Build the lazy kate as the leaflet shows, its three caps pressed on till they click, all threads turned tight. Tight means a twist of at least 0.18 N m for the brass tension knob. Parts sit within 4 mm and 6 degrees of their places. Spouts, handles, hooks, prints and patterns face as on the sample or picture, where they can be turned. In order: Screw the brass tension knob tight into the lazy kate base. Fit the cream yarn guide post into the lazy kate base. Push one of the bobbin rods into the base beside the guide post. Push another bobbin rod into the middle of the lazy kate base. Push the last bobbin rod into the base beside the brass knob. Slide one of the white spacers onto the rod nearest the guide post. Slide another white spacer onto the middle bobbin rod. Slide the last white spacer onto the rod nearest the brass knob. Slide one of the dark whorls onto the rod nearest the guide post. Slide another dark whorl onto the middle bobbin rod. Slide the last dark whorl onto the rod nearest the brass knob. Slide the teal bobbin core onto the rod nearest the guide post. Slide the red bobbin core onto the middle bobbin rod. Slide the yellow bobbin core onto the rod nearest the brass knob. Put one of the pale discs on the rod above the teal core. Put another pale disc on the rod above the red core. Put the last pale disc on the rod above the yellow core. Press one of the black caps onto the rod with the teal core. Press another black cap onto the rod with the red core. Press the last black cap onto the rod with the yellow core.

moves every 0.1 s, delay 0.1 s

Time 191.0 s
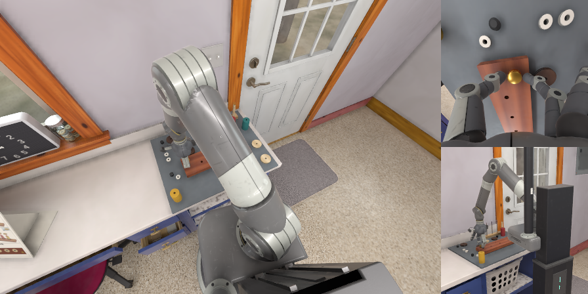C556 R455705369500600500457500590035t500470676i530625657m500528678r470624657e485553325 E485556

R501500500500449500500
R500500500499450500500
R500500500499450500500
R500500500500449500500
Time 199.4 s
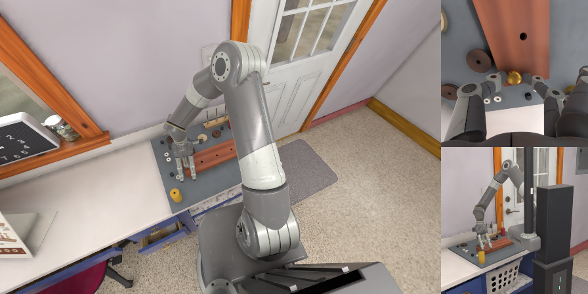C556 R455705369500600500518500402026t500473676i530621660m500523677r470620661e510558344 E485556

Rt500508498i500492506m500489497r500491507
Ri500492506r500491507
Rt500515495i500492506m500480493r500496503
Rt500524490i500492505m500466484r500498501
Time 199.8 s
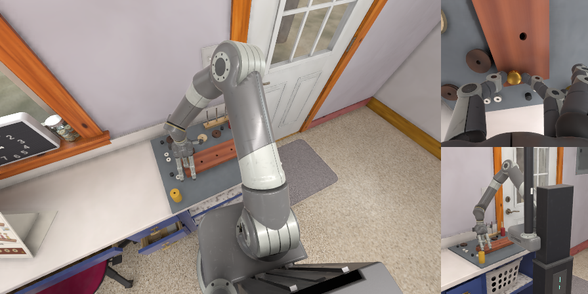C556 R455706369500600500518500402025t500474676i530612667m500522677r470612668e510558344 E485556

Rt500529487i500492505m500460479r500498501
Rt500529487i500492505m500459479r500498501
R500499500500502500500i500492505
R500499500500507500500i500492504r500503498
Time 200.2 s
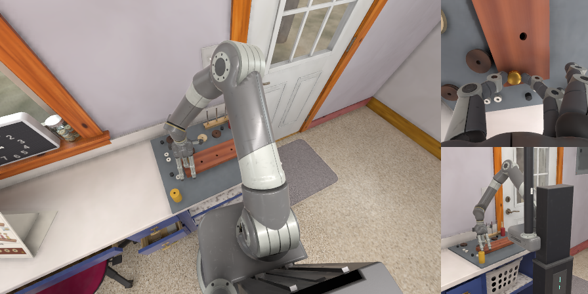C556 R455706369500600500517500401023t500475675i530604672m500522677r470605672e510558344 E485556

R500499500500510500500i500495502r500504498
R500499500500511500500
R500499499500511500500i500496502
R500499499500511500500
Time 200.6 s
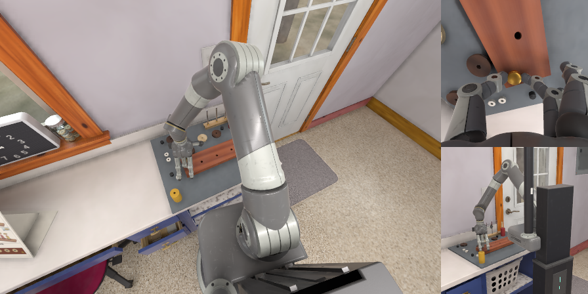C556 R455706369500600500502500400023t500475675i530598675m500522677r470607671e509558343 E485556

R500500500500500500500r500498501
hold
hold
Rr500497502
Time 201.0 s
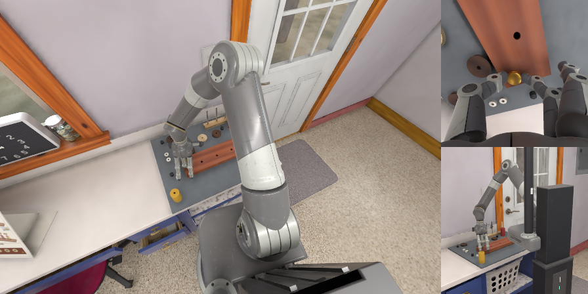C556 R455706369500600500503500400023t500475675i530595677m500522677r470605672e509558343 E485556

hold
Rt500526489m500461480
Rt500513496m500480493r500499500
Rt500499500m500499500r500502499
Rt500498500m500501500
Rt500497500m500502500r500502499
Rt500497500m500503500
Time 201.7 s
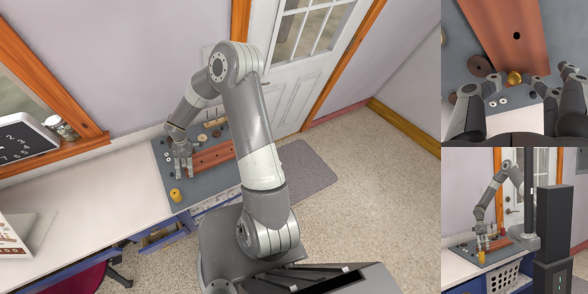C556 R455706369500600500502500400028t500473675i530595677m500524678r470606672e509558343 E485556

Rt500495500i500510495m500505500r500505496
Ri500517491m500505500r500508494
Ri500521487r500510493
Ri500519486r500513490
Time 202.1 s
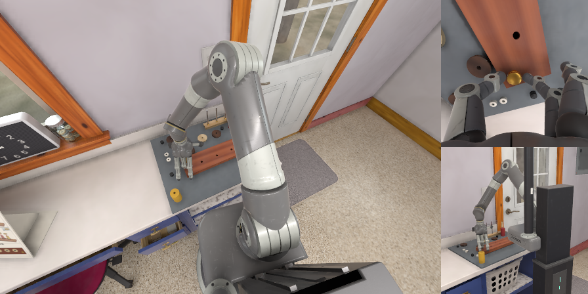C556 R455706369500600500502500400038t500468675i530609669m500529678r470612667e509558343 E485556

Ri500512491r500512490
Ri500509492r500509492
Ri500505496
Ri500503497r500503498
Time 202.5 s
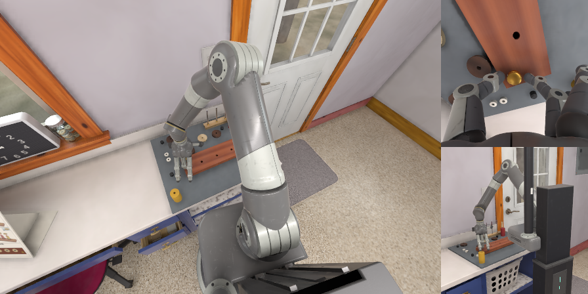C556 R455706369500600500502500400039t500468675i530622659m500530678r470623658e509558343 E485556

hold
Ri500501499
R500493500
R500482500
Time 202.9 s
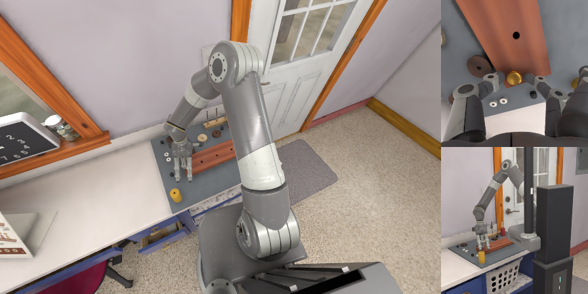C556 R455705369500600500502500400039t500468675i530624657m500530678r470625657e509557342 E485556

R501470501500501500500
R503461503500504500500m500499500
R506466506499509500500t500508500m500491500
R509480510499515499500t500502500i500500501m500495499
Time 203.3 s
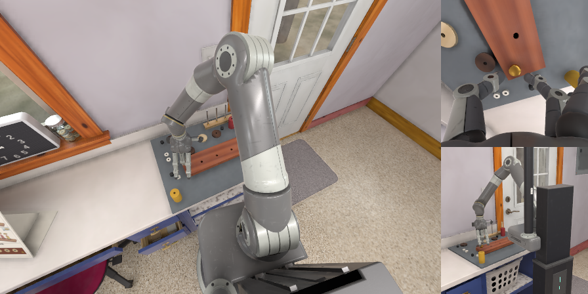C556 R456690370500600500495500400037t500468675i530624657m500529678r470625657e515549336 E485556

R510491514499518499500t500512497i500496504m500481494r500497503
R511495514499519499500t500504500i500500501m500495500r500500499
R512495513499519499500t500503501r500500499
R512495513499518499500t500501502i500502498r500502498
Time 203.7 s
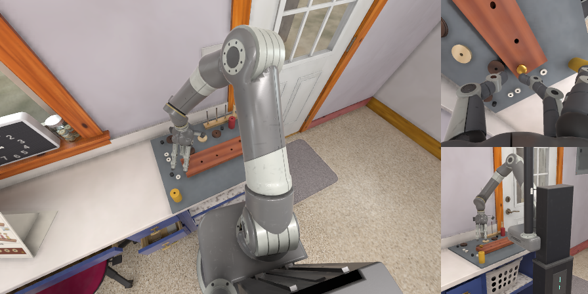C556 R460687375501600499470499405018t500476674i530624658m500517676r470623659e517548335 E485556

R511495514499518500500t500503501
R511496513499518500500t500508497i500499500m500487495r500498502
R512496513499518499500t500517493i500497503m500473488r500493506
R511495513499519499500t500504499i500503498m500495499r500499501
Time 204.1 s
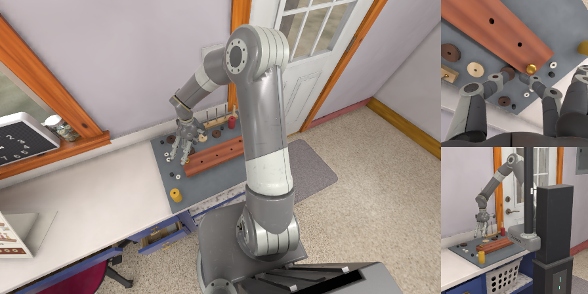C556 R465685381501600497445498417011t500479675i530620661m500514676r470624658e518548336 E485556

R511495513499519500500t500496502m500511504r500502498
R512495514499518500500i500505495m500515506
R512496513499518500500
R511496513499518500500i500503497
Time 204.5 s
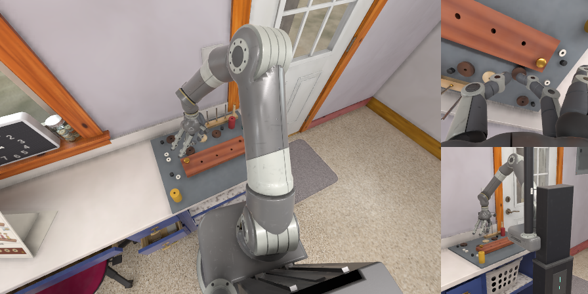C556 R471683388500600495421497439015t500479675i530621660m500518678r470624657e520548336 E485556

R511495513499518500500i500505496
R511495513499518500500
R512496513499519500500i500504496
R512496512499519500500i500501499
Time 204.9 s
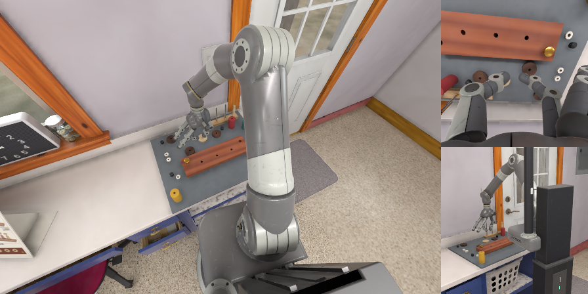C556 R475681393498600494408496460017t500478675i530625657m500519678r470624657e521548336 E485556

R512495513499518500500
R511495513499518500500
R512496513499518500500
R512495513500518501500
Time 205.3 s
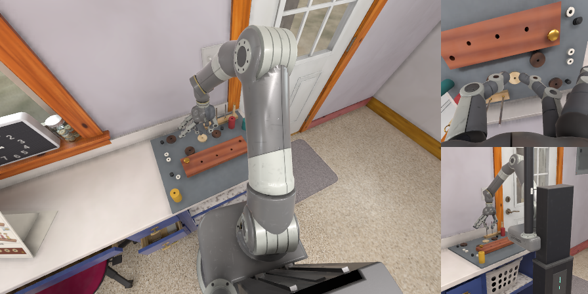C556 R481679399496600493400495492017t500478675i530625656m500519678r470624657e523548337 E485556

R511495513500518501500
R511495513499519501500
R511496513499518501500
R512496513500518501500
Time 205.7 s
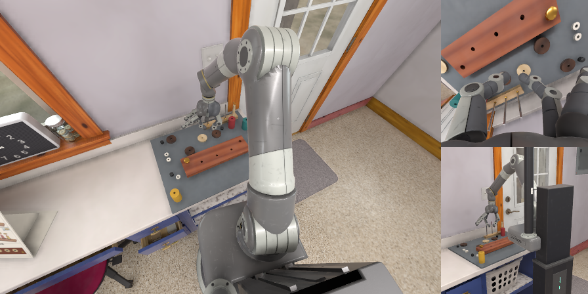C556 R486677405492599493402494521017t500478675i530625656m500519678r470624657e524549337 E485556

R512495513500519501500
R512495512499518501500
R512496512499518500500
R511497513500518500500
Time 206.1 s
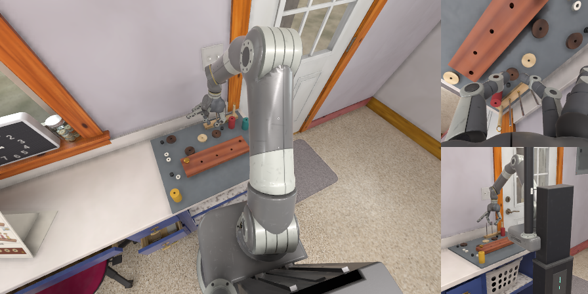C556 R491675410490599495412493548017t500478675i530625657m500519678r470624657e525549338 E485556

R511497513500518501500
R512498513500519501500
R512498513500519501500
R511498512500518501500
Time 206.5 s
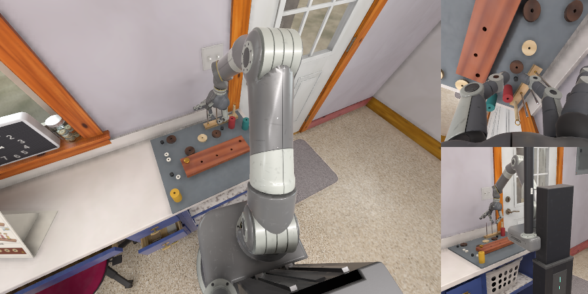C556 R496674416488599498427492568017t500478675i530625657m500519678r470624657e526550339 E485556

R511499512500518501500
R511500513501518501500
R512500513501518501500
R511499512500518501500
